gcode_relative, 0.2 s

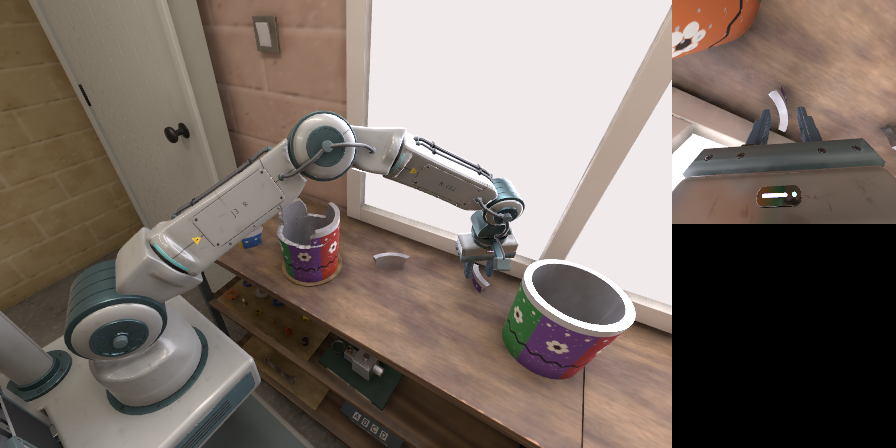R 637 -385 47, 20 -3 -98, -58 81 -14, 38. Camera 35 -432 579, 63 50 -60, 61 -80 -2

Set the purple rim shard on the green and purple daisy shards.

G91 G1 X2.7 Y-0.7 Z-13.3
